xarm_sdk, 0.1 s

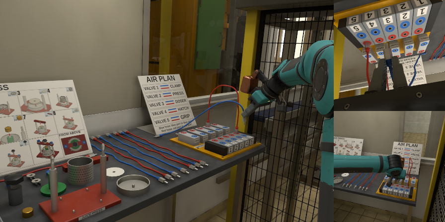R 516 -652 159, 63 -8 -77, 13 99 1, 11. Base. Camera 99 385 402, 61 -76 -22, -78 -63 4
arm.set_servo_cartesian([516.5, -652.0, 158.5, 179.6, 39.6, 172.4])
arm.set_gripper_position(88)
base.move(0.0, 0.0, 0.0)

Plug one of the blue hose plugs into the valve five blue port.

arm.set_servo_cartesian([515.2, -697.2, 137.3, 180.1, 49.5, 172.8])
arm.set_gripper_position(0)
